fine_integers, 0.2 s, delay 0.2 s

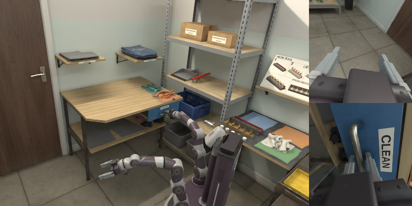R 588 -476 696, 90 -30 -31, 30 -10 95, 25. L 498 513 718, 73 57 -37, 62 -79 1, 92. Base. Camera -323 1286 1744, 46 -77 -43, -84 -54 6
58823,-47565,69586,16090,11552,8366,2457,49753,51322,71806,-22060,-7718,-15052,9219,0,0,0

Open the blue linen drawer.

58795,-47562,69549,16095,11558,8358,1707,49751,51323,71806,-22059,-7720,-15055,9219,4,-2,0
